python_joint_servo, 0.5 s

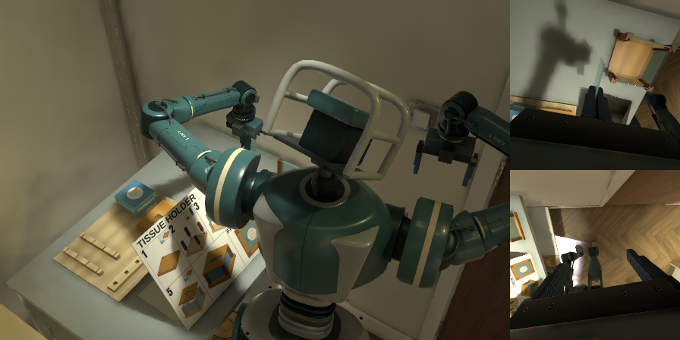R joints 113 56 -92 121 -70 97 -113, 361 -209 1133, 0 0 -100, 0 -100 0, 110. L joints 92 65 -104 94 90 -78 15, 464 380 950, 0 0 -100, -23 -97 0, 2. Torso joints 445. Base. Camera -733 -196 2117, 66 30 -69, 39 -92 -3
right.servo_j([1.976, 0.971, -1.611, 2.118, -1.222, 1.701, -1.976])
right.gripper.move(0.110)
left.servo_j([1.613, 1.140, -1.823, 1.642, 1.573, -1.357, 0.266])
left.gripper.move(0.002)
torso.move(0.445)
base.move(0.000, 0.000, 0.000)

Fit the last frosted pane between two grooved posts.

right.servo_j([1.974, 0.972, -1.612, 2.120, -1.223, 1.699, -1.975])
left.servo_j([1.564, 0.920, -1.844, 1.543, 1.576, -1.290, 0.387])
left.gripper.move(0.000)
torso.move(0.446)
